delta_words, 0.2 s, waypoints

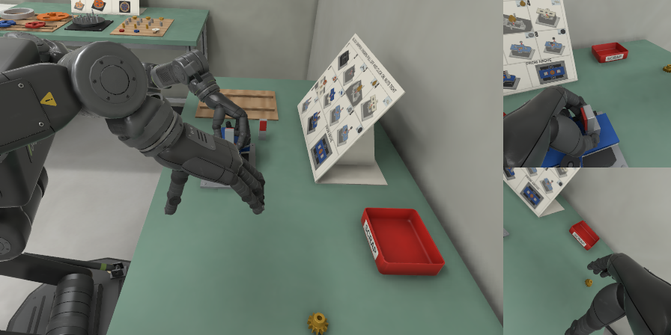R -43 332 341, 0 100 0, 97 0 24, 96, tips 15 -12 123, 21 106 124, 4 106 125, -13 107 122, -28 104 102. L -34 467 675, 0 82 -57, -100 0 0, 20, tips 15 -27 125, 24 -62 126, 7 -62 126, -10 -41 66, -21 -39 59. Base. Camera 557, 3 62 79, 100 -4 0

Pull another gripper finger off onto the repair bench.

R right 0 tipaway 0 L right 0 close 16t500491498i500505498m499504498r500500499l501500499 B500500500
